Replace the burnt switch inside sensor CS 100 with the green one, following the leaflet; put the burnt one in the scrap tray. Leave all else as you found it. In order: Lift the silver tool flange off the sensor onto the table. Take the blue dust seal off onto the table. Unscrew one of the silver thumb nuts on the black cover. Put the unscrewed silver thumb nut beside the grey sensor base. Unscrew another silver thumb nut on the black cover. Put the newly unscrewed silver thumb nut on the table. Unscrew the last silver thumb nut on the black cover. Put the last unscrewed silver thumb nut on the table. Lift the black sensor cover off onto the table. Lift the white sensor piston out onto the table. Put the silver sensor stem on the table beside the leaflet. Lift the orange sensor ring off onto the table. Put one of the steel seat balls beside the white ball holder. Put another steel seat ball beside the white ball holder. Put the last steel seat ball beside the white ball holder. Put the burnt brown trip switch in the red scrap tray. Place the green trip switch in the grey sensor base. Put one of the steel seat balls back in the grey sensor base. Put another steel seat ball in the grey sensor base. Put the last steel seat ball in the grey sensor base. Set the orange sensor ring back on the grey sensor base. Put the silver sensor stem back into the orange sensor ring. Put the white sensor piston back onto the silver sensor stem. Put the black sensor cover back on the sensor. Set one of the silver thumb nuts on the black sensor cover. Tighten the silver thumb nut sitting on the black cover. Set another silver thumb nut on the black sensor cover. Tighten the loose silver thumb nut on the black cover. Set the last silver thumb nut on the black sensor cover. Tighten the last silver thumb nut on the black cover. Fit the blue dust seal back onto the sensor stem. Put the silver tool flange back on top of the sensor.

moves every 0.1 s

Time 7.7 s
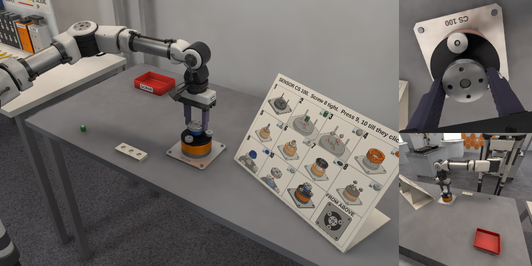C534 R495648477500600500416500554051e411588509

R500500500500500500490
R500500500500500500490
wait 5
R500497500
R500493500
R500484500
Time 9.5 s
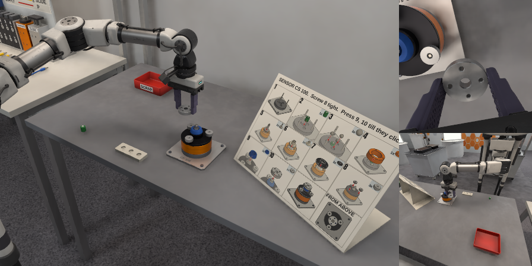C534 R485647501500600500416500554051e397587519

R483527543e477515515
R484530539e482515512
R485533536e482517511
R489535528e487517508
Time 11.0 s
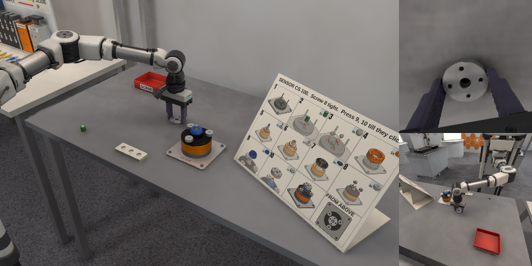C534 R476671522500600500416500554051e387600525

hold
R500501500500500500515
hold
hold
hold
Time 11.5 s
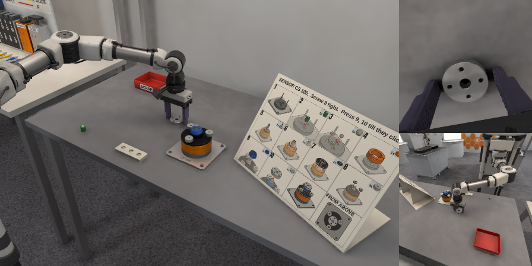C534 R476671522500600500416500554066e387600525

hold
R500499500
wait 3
R500494500
R501487498
R503475493
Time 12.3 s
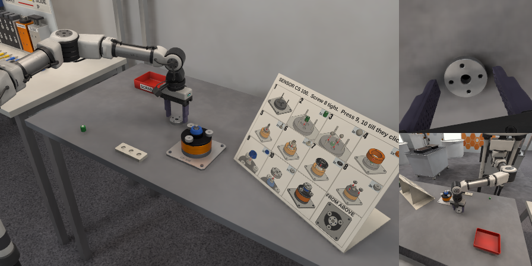C534 R477668522500600500416500554066e387599525

R506467485500500500486e504482496
R510464474e510480493
R515466464e517481489
R518472457e520485487
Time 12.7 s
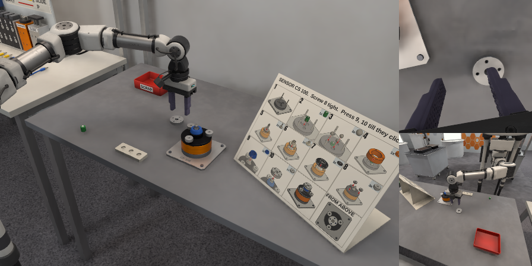C534 R481654511500600500416500554052e391592523

R519475455e523487485
R519478453e525488483
R520481452e526490481
R521485451e527492479
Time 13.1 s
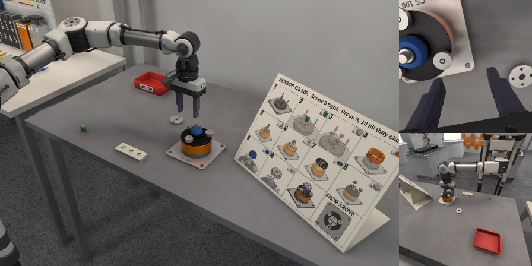C534 R489645492500600500416500554052e401587516

R520490452e526496479
R516503460e521502483
R511515472e515507489
R506521487
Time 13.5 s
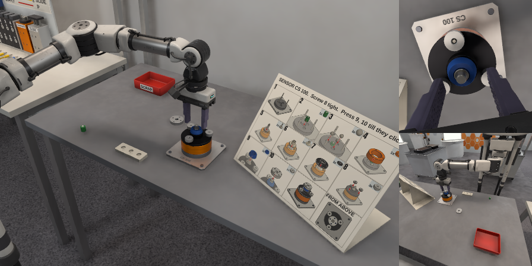C534 R495648477499600500416499554052e410587509

R502518496
R500512500
R500507500
hold
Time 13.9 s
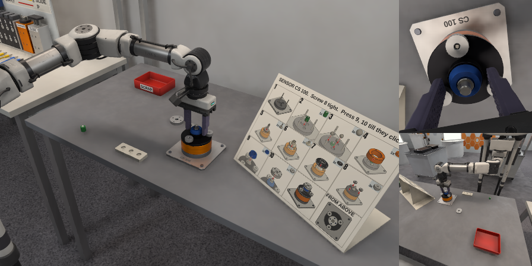C534 R495652477500600500416500554052e411590509

hold
R500500500500500500460
R500500500500500500460
R500500500500500500460
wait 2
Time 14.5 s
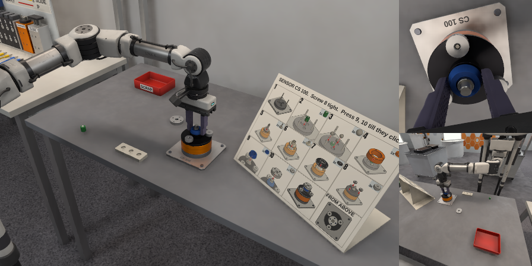C534 R495652477500600500416500554039e411590509

R500500500500500500461
hold
hold
R500497500
R500493500
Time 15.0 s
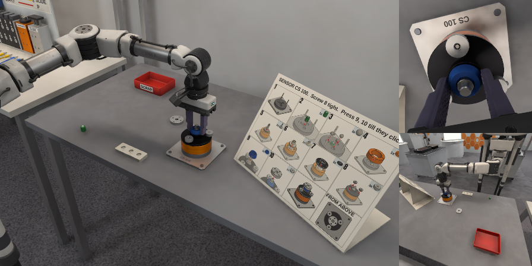C534 R495652477500600500416500554038e411590509

R500485500
R500477500
R500467500e498481496
R500463503
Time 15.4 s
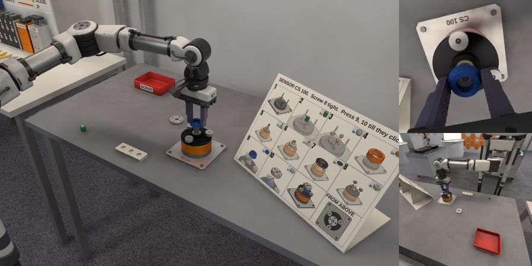C534 R495643477500600500416500554038e411586508

R505477518
R510498535
R513517545
R513526545e503516502
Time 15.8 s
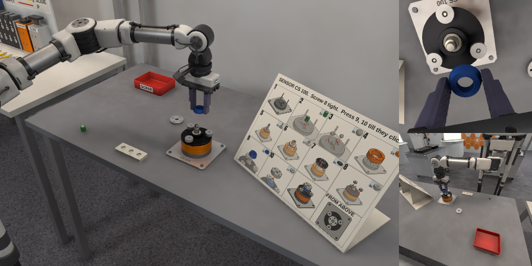C534 R498638486499600500416500554038e411586508

R512531541e503517501
R511535538e504519500
R510539534e505521499
R509542530
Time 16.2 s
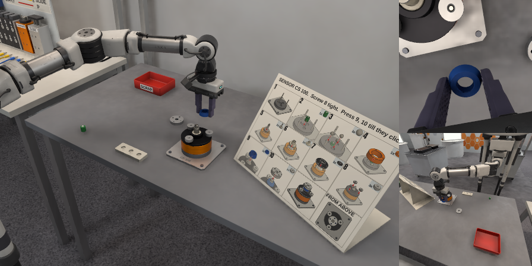C534 R503653504499600500416500554038e413594508

R506542522
R504539513500500499500
R502530506
R501520502
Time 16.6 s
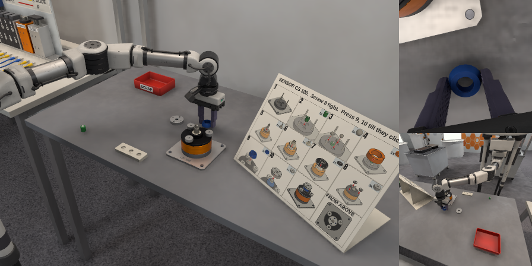C534 R505669510500600500416500554038e415603507

R500511500
R500506500
hold
hold
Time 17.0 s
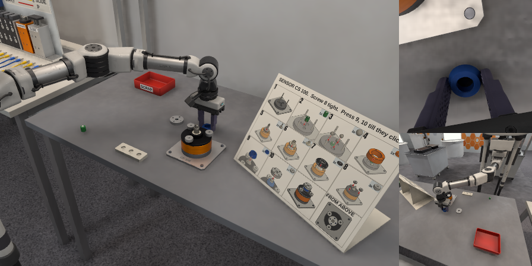C534 R505672511500600500416500554038e415605507

R500500500
hold
hold
R500500500500500500514
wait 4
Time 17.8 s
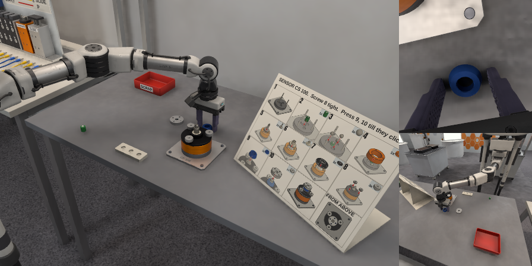C534 R505672511500600500416500554052e415605507

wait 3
R500493500
R500485499
R498473496500502500500e499482501
R496465490500505500482
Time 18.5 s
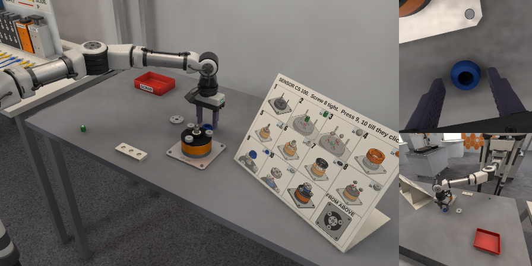C534 R504666510500600500416500555052e414601508

R492460480500511500500
R489462470500516500500
R486467463500520500500
R484471458500522501500e491481504
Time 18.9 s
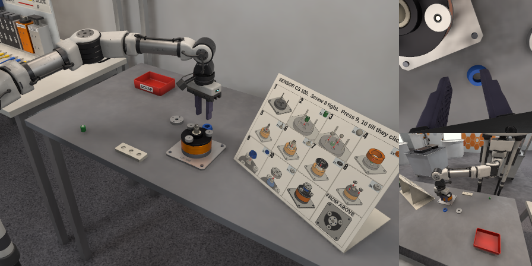C534 R501651499501600500429500570034e410593510

R482475456500524501500e494482502
R483477454500525500500e495485501
R482482454499525500500e497489500
R482486454499524501500e499490498
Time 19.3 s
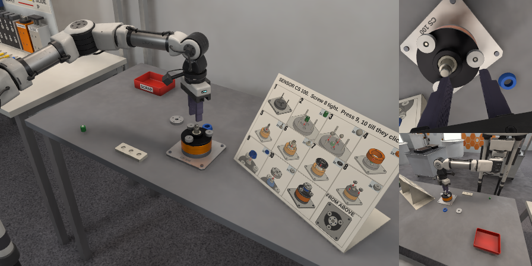C534 R495643484501600501453500588034e408587511

R484502460500521501500
R489518469500517500500
R494530483
R498532494499503501500
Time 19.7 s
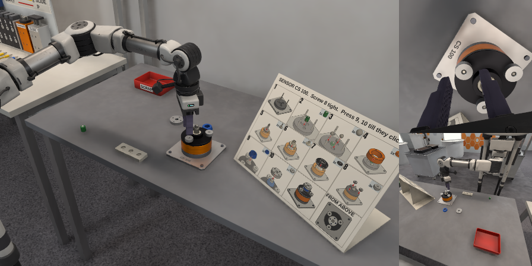C534 R489647468500600500479500598034e409589511

R500525499
R500515500500500500466
R500506500
hold
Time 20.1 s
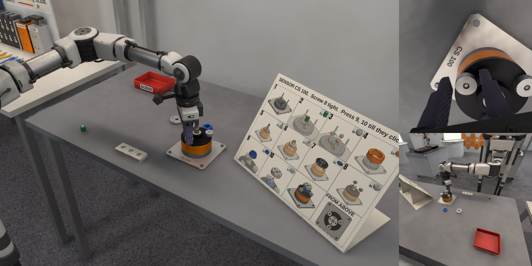C534 R489654468500600500479500598034e409593511

hold
hold
hold
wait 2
R500500499500483500500e500495499
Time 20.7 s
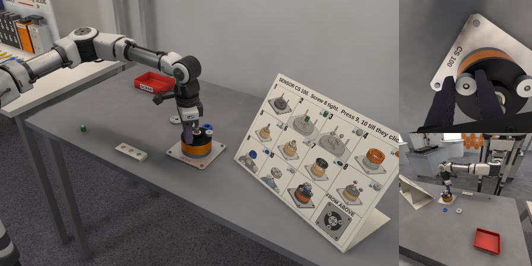C534 R489654468500600500479500598025e409593511

R500500498500465500500
R501500498500450500500e500492498
R501500498500443500500
R502500498500439500500e501492497
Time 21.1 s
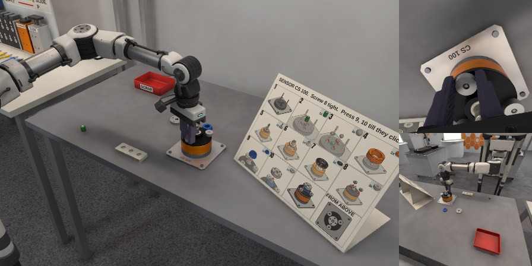C534 R489654468500600500427500568025e409590510

R502500498500440500500
R502500499500445500500e501492497
R502500499500452500514
R501500499500470500507
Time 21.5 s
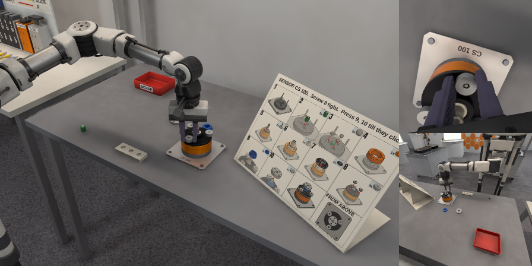C534 R490654467500600500400500498025e410587509

hold
R500500500500498500500
hold
hold
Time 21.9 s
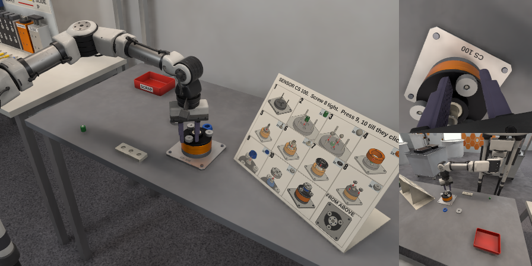C534 R490654467500600500401500487032e410587509

R500500499
R501500495
R501500491
R500500487
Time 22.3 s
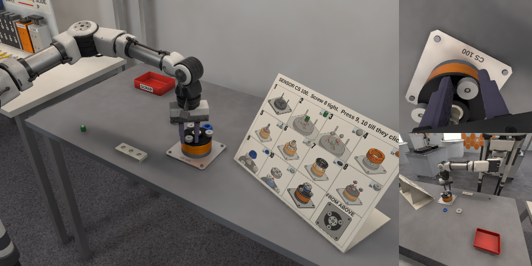C534 R490654465500600500401500487032e411587508

R496500485e503496496
R481500488e492493505
R467500498e479492516
R469500520e470495523
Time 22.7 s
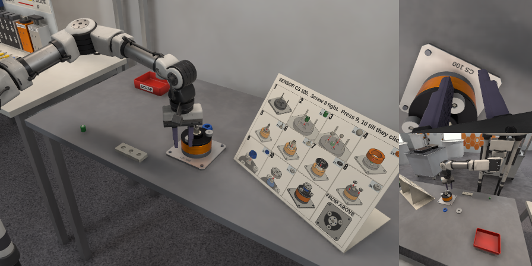C534 R483654461500600500401500488032e408585510

R481500538e471497521
R498500534
R508500514
R508500492
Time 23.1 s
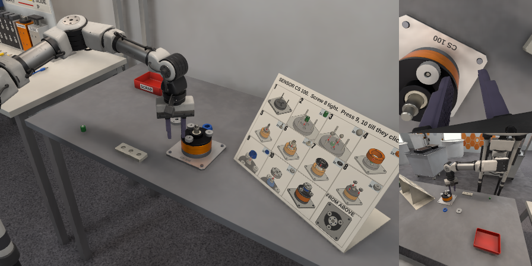C534 R480654472500600500401500487032e401585515

R502500481
R503500473
R508501472
R503501481
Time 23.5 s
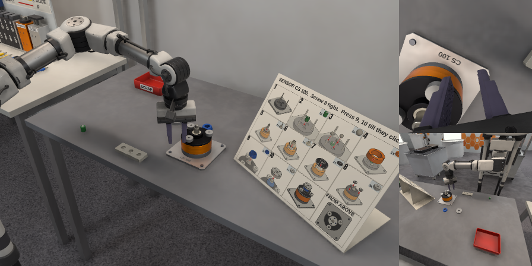C534 R480654466499600500401499487031e405585512

R495501494
R490500517e484497511
R492499534e480498514
R502500530e489500508
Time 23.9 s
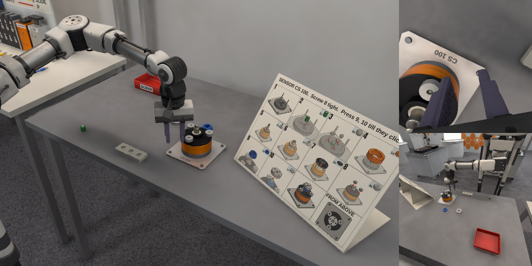C534 R478654469500600500401500487032e402585515

R509501512
R508500492
R502500481
R503500473
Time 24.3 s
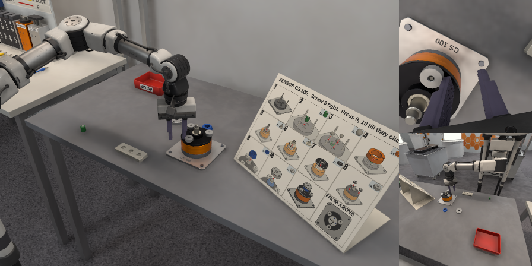C534 R480654470499600501401499487031e403585514

R508500472
R502500481
R494500495
R489500517e484497511
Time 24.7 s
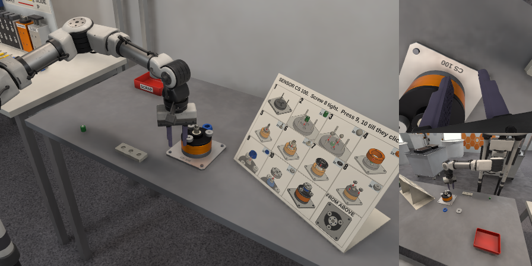C534 R480654462499600500401499488032e406585512

R493499534e480498514
R502500529e489501508
R510501512e503503499
R508501492e509501494
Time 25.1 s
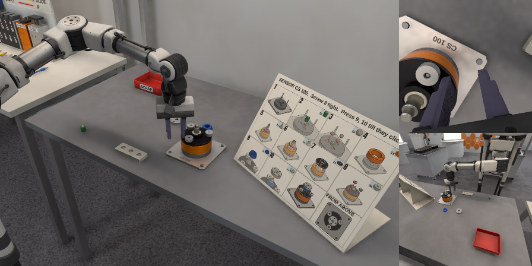C534 R480654472500600500401500488032e401586515

R502500481e510500493
R502500473e512499491
R507500472
R502500482
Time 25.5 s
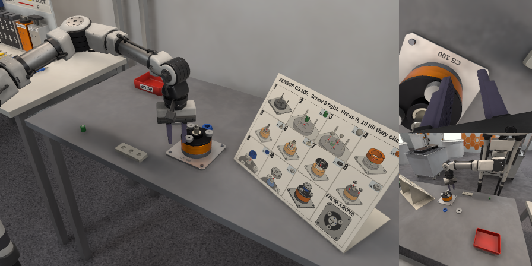C534 R481654464499600500401499487031e405585512

R495500494
R489500517
R492500534
R502500530
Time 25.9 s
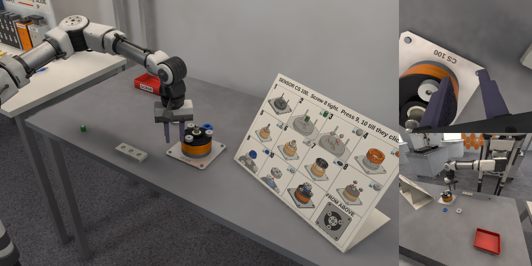C534 R478654469500600500401500487032e401585515

R510500512e501500499
R508500491e509498493
R502500480e509498493
R503500473e512499491
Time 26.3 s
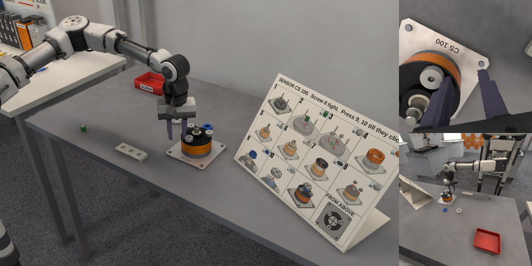C534 R480654470499600500401499487031e403585514

R507500473e514499489
R502500482
R495501495
R490500517
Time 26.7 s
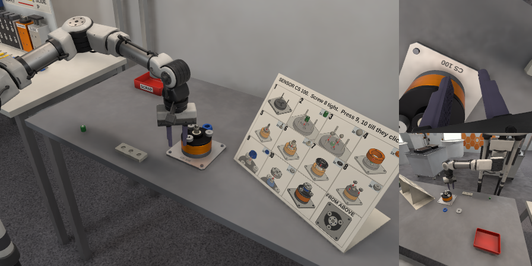C534 R481654462499600500401499487032e406585512

R492500534
R502500529
R510501512
R508500492e508498494
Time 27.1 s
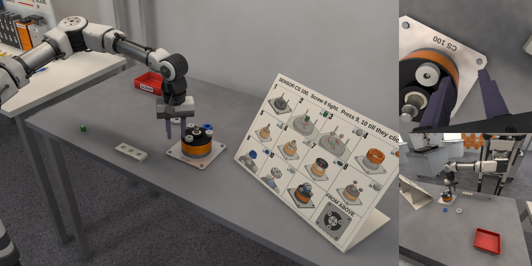C534 R480654472500600500401500487032e401586515

R502500481e508495493
R503500473
R507500472
R502500482
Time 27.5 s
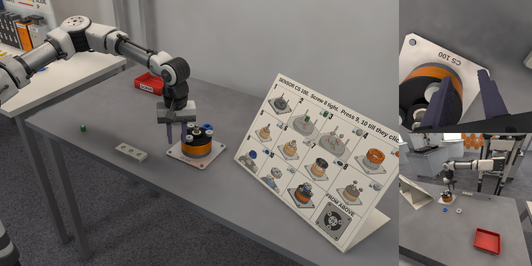C534 R481654464499600500401499487030e405585512

R495500494
R490500517
R493500534
R502500530
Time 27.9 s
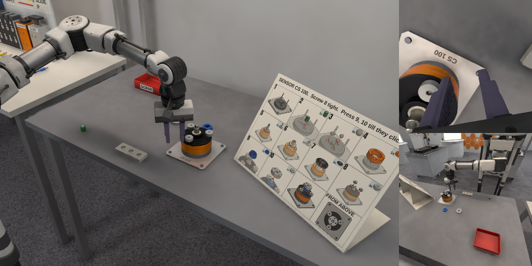C534 R478654469500600500401500487032e402585515

R509500512e501499499
R508500491
R502500480
R503500473
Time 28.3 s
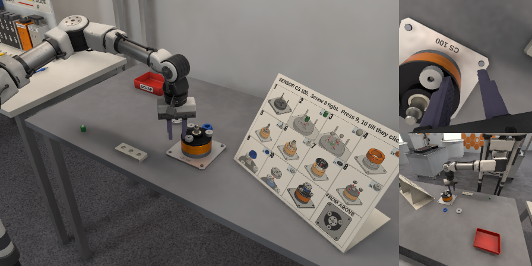C534 R480654470499600501401499487031e403585514

R508500472
R502501481
R494501495
R489500518
